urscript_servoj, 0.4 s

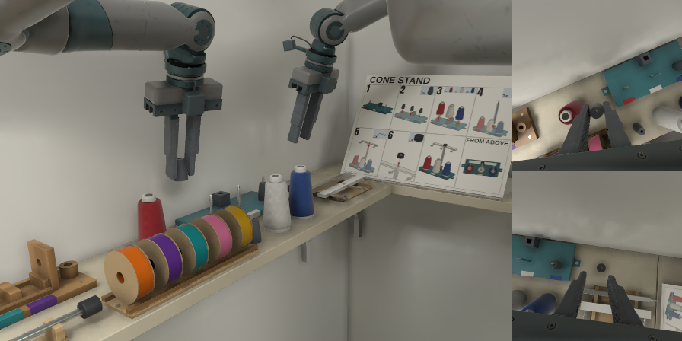R joints 92 46 -117 103 70 -53 54, 664 -272 148, 31 7 -95, 20 -98 -1, 40. L joints 72 30 -89 110 58 -85 78, 597 94 144, 25 -1 -97, -6 -100 -1, 26. Torso joints 825. Base. Camera -198 538 365, 76 -60 -25, -62 -78 -4
servoj([1.6129, 0.8078, -2.0379, 1.7992, 1.2138, -0.9226, 0.9459]) # right
rq_move(176) # right
servoj([1.2494, 0.5176, -1.5489, 1.9136, 1.0070, -1.4832, 1.3557]) # left
rq_move(204) # left
set_torso([0.825])
set_base([0.000, 0.000, 0.0000])

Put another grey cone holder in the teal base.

servoj([1.6179, 0.8053, -2.0388, 1.7969, 1.2238, -0.9322, 0.9383]) # right
servoj([1.2346, 0.3250, -1.5703, 1.7036, 0.9794, -1.4496, 1.3531]) # left
rq_move(255) # left
set_torso([0.823])
set_base([0.000, 0.000, -0.0001])
